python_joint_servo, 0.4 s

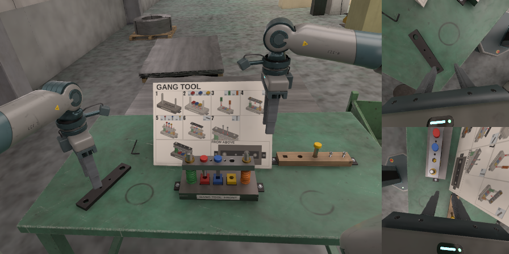R joints 118 31 -95 89 -67 99 -11, 611 -166 1062, 0 0 -100, 94 -35 0, 41. L joints 125 44 -123 84 -65 86 -34, 651 362 980, -1 0 -100, -92 -40 1, 57. Torso joints 562. Base. Camera 45 193 1485, 82 -18 -54, -26 -96 -7
right.servo_j([2.055, 0.549, -1.657, 1.562, -1.162, 1.735, -0.187])
right.gripper.move(0.041)
left.servo_j([2.184, 0.763, -2.147, 1.472, -1.130, 1.509, -0.595])
left.gripper.move(0.057)
torso.move(0.562)
base.move(0.000, 0.000, 0.000)

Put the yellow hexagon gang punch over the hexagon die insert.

right.servo_j([2.026, 0.759, -1.667, 1.605, -1.233, 1.769, -0.353])
right.gripper.move(0.043)
left.servo_j([2.045, 0.648, -2.155, 1.249, -1.130, 1.431, -0.398])
